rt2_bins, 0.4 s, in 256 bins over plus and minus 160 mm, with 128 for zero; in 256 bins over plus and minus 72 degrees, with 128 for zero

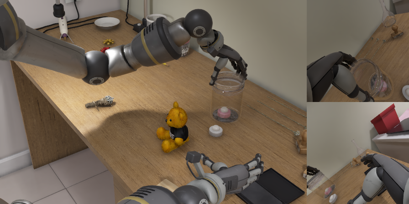R 763 145 107, -11 97 -21, 99 11 -1, 81, tips 13 -22 96, 18 101 97, 3 102 98, -11 102 95, -24 98 78. L 753 452 133, 0 1 -100, -88 -48 0, 81, tips 13 10 103, 18 -90 103, 3 -88 105, -11 -83 103, -23 -82 89. Camera 710 -566 692, -14 83 -54, 99 16 -1

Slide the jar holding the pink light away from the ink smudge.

0 128 128 128 128 128 128 0 128 128 128 128 128 128 128 128 128 128 128 128 128 128 128 84 123 126 128 128 131 30 128 128 128 128 128 128 128 128 128 128 128 128 128 128 128
